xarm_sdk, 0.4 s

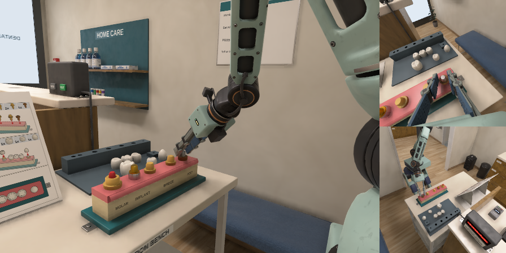R 480 -270 110, 68 -29 -68, -38 -92 1, 28. Camera 130 314 315, 49 -85 -20, -86 -50 4
arm.set_servo_cartesian([480.2, -270.1, 109.8, 179.1, -47.3, -21.8])
arm.set_gripper_position(172)

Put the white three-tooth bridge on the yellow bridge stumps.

arm.set_servo_cartesian([504.7, -269.4, 134.3, 179.4, -47.0, -20.6])
